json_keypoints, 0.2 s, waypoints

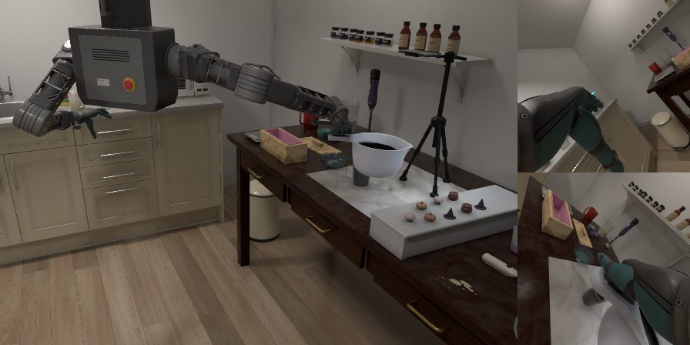R 271 -733 1031, 14 -21 -97, 99 4 13, 0, tips 64 99 75, 22 49 65, 5 49 67, -12 53 88. L 254 369 1001, 64 -6 -77, -75 18 -64, 96, tips 15 12 123, 21 -106 124, 4 -106 125, -13 -107 122. Base. Camera -1321 -978 1576, 87 32 -38, 35 -94 1
{"right": {"points": [254.4, -708.7, 1147.3, 261.3, -733.8, 1029.7, 281.1, -732.9, 1032.4], "thumb": [64.2, 98.8, 75.2], "index": [22.5, 49.0, 65.2], "middle": [4.9, 48.9, 66.9], "ring": [-11.5, 52.7, 88.3]}, "left": {"points": [177.3, 376.1, 1092.5, 210.7, 378.9, 963.5, 297.5, 358.2, 1037.6], "thumb": [15.0, 12.0, 123.1], "index": [21.1, -105.7, 124.2], "middle": [4.0, -106.2, 125.3], "ring": [-12.6, -106.9, 121.5]}, "base": [0.0, 0.0, 0.000]}

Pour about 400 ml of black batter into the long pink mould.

{"right": {"points": [251.9, -674.3, 1188.1, 261.3, -704.4, 1071.8, 281.0, -702.3, 1074.6], "thumb": [64.5, 95.4, 80.1], "index": [22.6, 49.3, 62.8], "middle": [5.0, 50.2, 63.8], "ring": [-12.4, 51.3, 81.6]}, "left": {"points": [177.8, 374.9, 1092.2, 211.1, 377.5, 963.1, 297.9, 357.0, 1037.3]}, "base": [0.0, -0.1, 0.000]}
